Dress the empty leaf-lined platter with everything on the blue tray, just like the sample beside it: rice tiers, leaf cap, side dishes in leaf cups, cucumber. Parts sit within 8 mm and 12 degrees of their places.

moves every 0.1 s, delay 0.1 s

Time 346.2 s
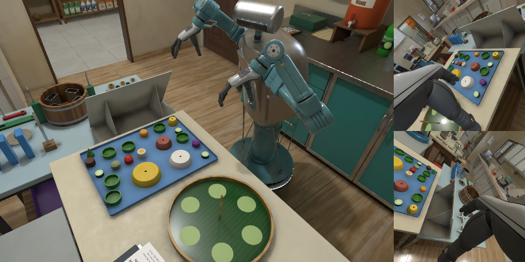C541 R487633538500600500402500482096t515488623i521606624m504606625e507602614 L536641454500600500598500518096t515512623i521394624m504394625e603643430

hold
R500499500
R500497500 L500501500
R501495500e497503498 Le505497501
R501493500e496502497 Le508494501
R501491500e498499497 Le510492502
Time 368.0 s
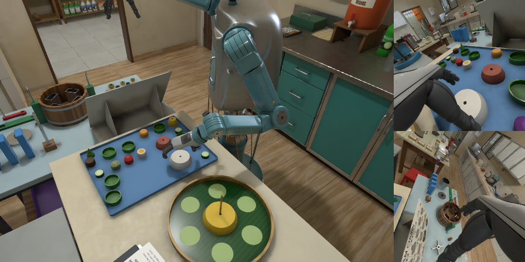C541 R425585522500600500400500497096t515488623i521606624m504606625e463572586 L482690435487594530597505526096t515512623i521394624m504394625e575661454

L500500500
hold
hold
hold
L500507499
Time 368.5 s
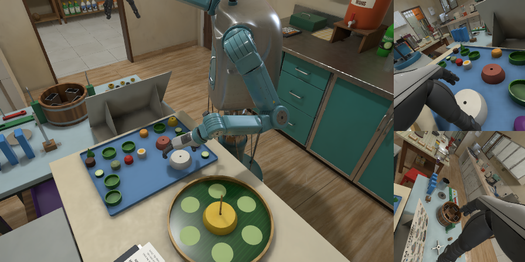C541 R425585522500600500400500497096t515488623i521606624m504606625e463572586 L482690435487595530596505526096t515512623i521394624m504394625e575661454

L500514499
L500520500e503498501
L500521500t500499501i500502501m500502500e506494495
L500518500e505495496
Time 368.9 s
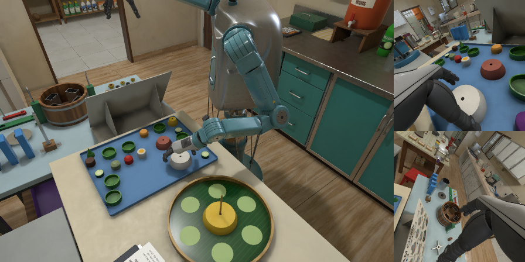C541 R425585522500600500400500497096t515488623i521606624m504606625e463572586 L482696434487595530597505526096t515512623i521394624m504394625e575661455

L500512500
L500506500
hold
hold
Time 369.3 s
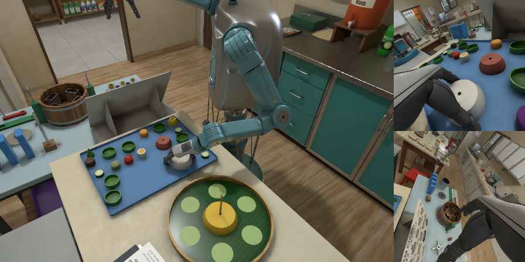C541 R425585523500600500400500497096t515488623i521606624m504606625e463572586 L482700434487595530596505526096t515511623i521396625m504396625e577660454

Lt500495501i500502500m500504500
Lt500493501i500505500m500506500
Lt500493500
Lt500493501m500506501
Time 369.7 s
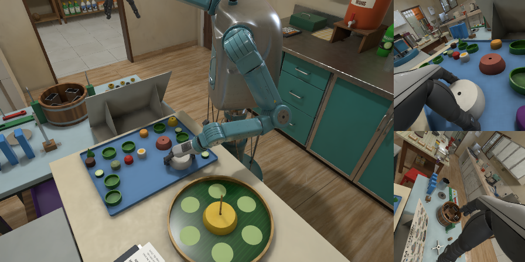C541 R425585523500600500400500497096t515488623i521606624m504606625e463572586 L482700434487595530596505526092t516508624i521403627m504399625e577660454

Lt499498501i500493498m500506501
hold
Lm499505500
Lt499495501i500498500m499501500
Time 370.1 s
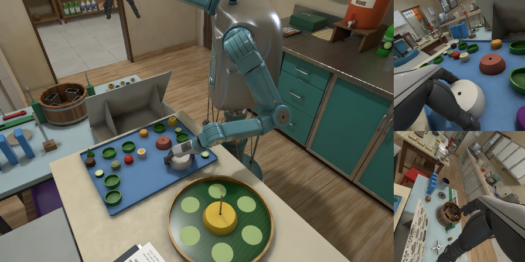C541 R425585523500600500400500497096t515488623i521606624m504606625e463572586 L482700434487595530596505526092t516507624i521399626m505402625e577660454

Lt500488502i500504501m500503500
Lt500481502i500509502m500505500
Lt500481502i500509502m500507500
Lt499482501i500507501m500509500
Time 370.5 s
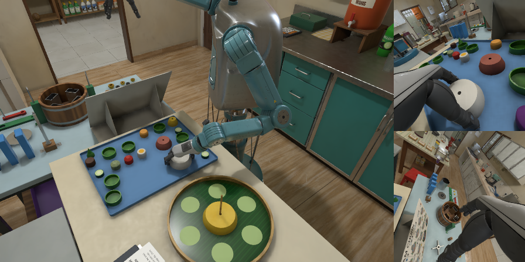C541 R425585523500600500400500497096t515488623i521606624m504606625e463572586 L482700434488595530597505526087t516504625i521403627m504401625e577660454

L499499500
L500491499i500506501
L501479498t499484501m500510501
L505464491500498501500i500507502
L509455483500496500500
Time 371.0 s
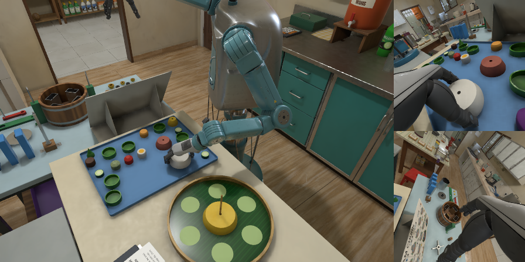C541 R425585522500600500400500497096t515488623i521606624m504606625e463572586 L482696434487595530597505526083t515501625i521404627m504402625e577659453

L514455473500494500500
L518459466500492500500
L522465460500491500500
L524470457500490500500e507489489
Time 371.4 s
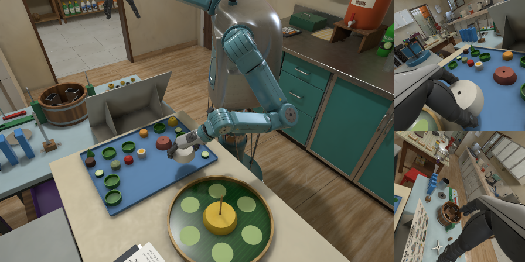C541 R425585522500600500400500497096t515488623i521606624m504606625e463572586 L487678424485595529594505534082t515501625i521405627m504403626e580654446

L525476454500490500500
L525480453500489500500
L526483451500489500500
L527486451500489500500
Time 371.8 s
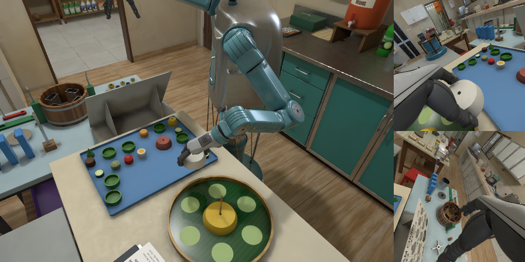C541 R425585522500600500400500497096t515488623i521606624m504606625e463572586 L497667405481594527588505547082t515501625i521405627m504403626e583649441

L527488450500489500500
L527491450500488499500
L527494451499488499500
L526497453499489500500
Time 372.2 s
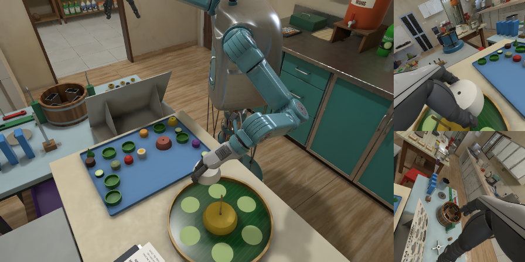C541 R425585522500600500400500497096t515488623i521606624m504606625e463572586 L509662384476594524579504561082t515501625i521405627m504403626e584645436

L521501462499492500500
L514504474499494500500
L507504487
hold
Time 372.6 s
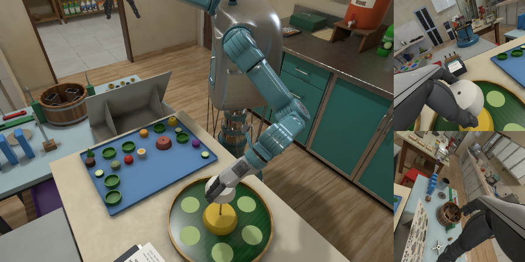C541 R425585522500600500400500497096t515488623i521606624m504606625e463572586 L517662368474594520571505570082t515501625i521405627m504403626e583642432

L500500500500500499500
Lt501485501i499505501
L500500500
L500501500
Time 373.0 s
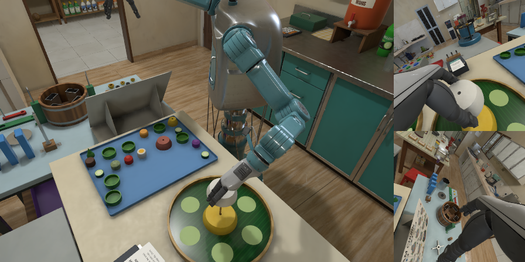C541 R425585522500600500400500497096t515488623i521606624m504606625e463572586 L518663367474595520571505571082t515501625i521405627m504403626e583642432

L501503501
L501506502500499501500
L501509501
L500512501
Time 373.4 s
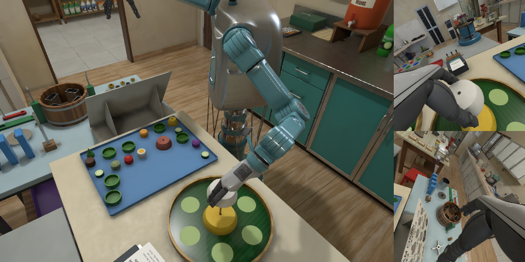C541 R425585522500600500400500497096t515488623i521606624m504606625e463572586 L518664368474594520570505571082t515501625i520405627m504403626e583643433

L500517500
L500525500
L500533500
L501538500
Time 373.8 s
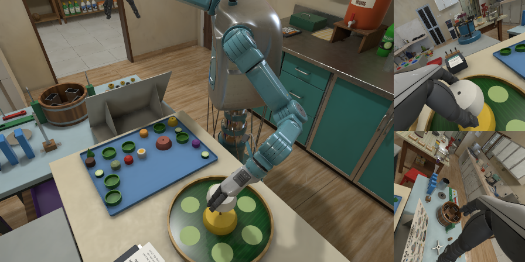C541 R425585522500600500400500497096t515488623i521606624m504606625e463572586 L518672368473594520570505571082t516501625i520405627m504403626e582646435

L501540500
L500534500
L500525500
L500514500
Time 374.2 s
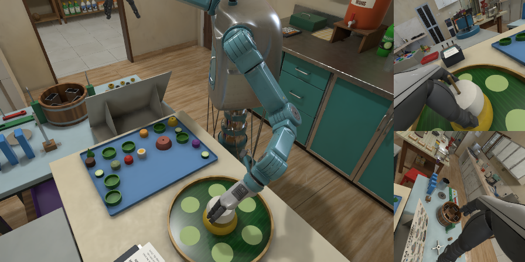C541 R425585522500600500400500497096t515488623i521606624m504606625e463572586 L518687368473594520570505571082t516501625i520405627m504403626e579651438

L500506500
hold
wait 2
Lt500492501i500502501m501504500
Lt500501500i500499500m500500501
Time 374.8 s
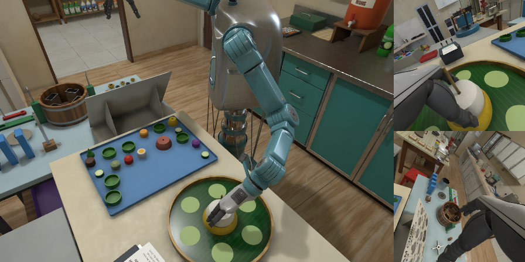C541 R425585522500600500400500497096t515488623i521606624m504606625e463572586 L518691368473594519570506571082t516501625i520405627m504403626e578652439

Lm500499500
Lt500501500i500498500m500498500
Lt500501500i500498499m500498499
Lt500502500i500497499m500497500
Lt500502500i500496498
Li500498499
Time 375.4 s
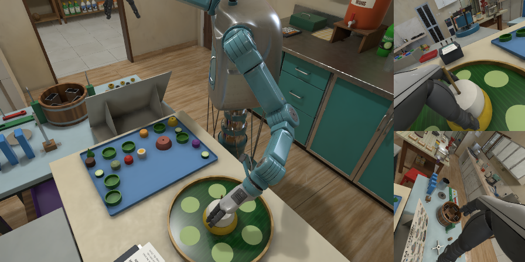C541 R425585522500600500400500497096t515488623i521606624m504606625e463572586 L518691368473594520570505571089t515505625i520402626m504400626e578652439

Lt500503499i500496499m500497499
Lt500503499m500497500
Lt500503499m500498500
Lt500502500m500499500
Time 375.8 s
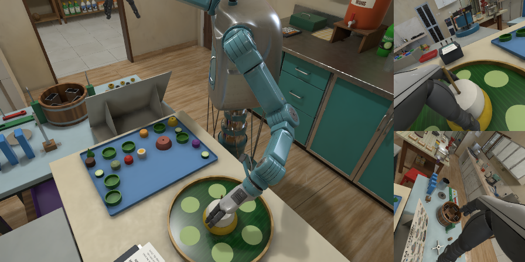C541 R425585522500600500400500497096t515488623i521606624m504606625e463572586 L518691368473594520570505571096t515508624i521397625m504397625e578652439

Li501499500
Lt500501500
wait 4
L498490503500502500500
L494480508499504499500t500498501i500503501m500502500
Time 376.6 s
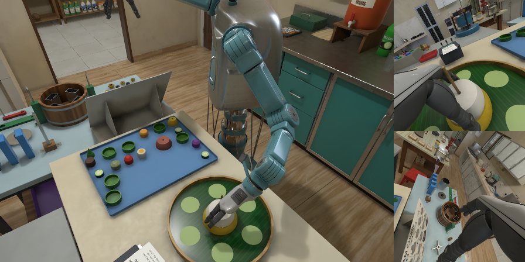C541 R425585522500600500400500497096t515488623i521606624m504606625e463572586 L518691368473594520570505571096t515511624i521396625m504396625e578652439

L483477520498508498500t500492501i500508501m500508500
L473482532497512497500t500496501i500505501m500501500
L467490540497516497500t500493502i500504501m500502500
L465496543497517497500t500497500i500501499m500504500
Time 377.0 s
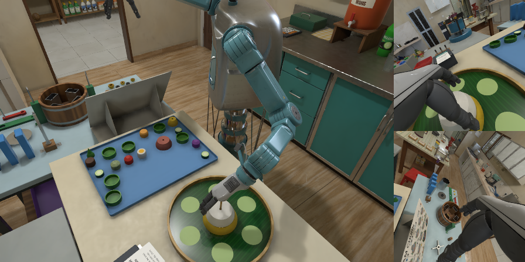C541 R425585522500600500400500497096t515488623i521606624m504606625e463572586 L512683375478596520577505563088t515505625i521403626m504400625e580650439

L464499545497518497500t500498499i500502499m500504500
L465499546496518498500m500505500
L466499547496518498500t500499499i500502500
L467500547496518498500t500494501i500505501m500503500
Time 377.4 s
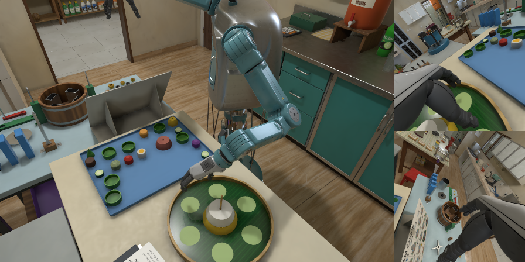C541 R425585522500600500400500497096t515488623i521606624m504606625e463572586 L498682393487597519591504542083t515502624i521404625m504404625e579651439

L468500547496518498500t500498500i500501500m500501500
L470500548496518499500
L471499549496517499500e484506494
L472500550496517499500t500501500
